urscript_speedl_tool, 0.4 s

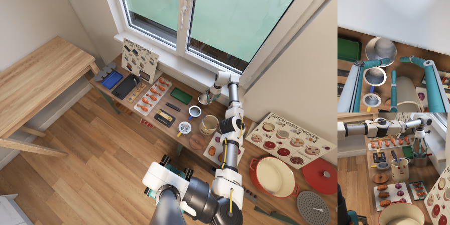R 347 1010 589, 0 100 0, 64 0 -77, 36, tips 0 -20 199, 23 13 200, -23 13 200. Camera 1142, 0 90 43, 100 0 0

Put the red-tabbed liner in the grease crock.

speedl(in_tool([-0.001, 0.002, 0.023, 0.00, 0.00, 0.00]), a=5)
rq_move(203)
set_thumb([0.000, 0.000, 0.000])
set_index([0.000, 0.000, 0.000])
set_middle([0.000, 0.000, 0.000])
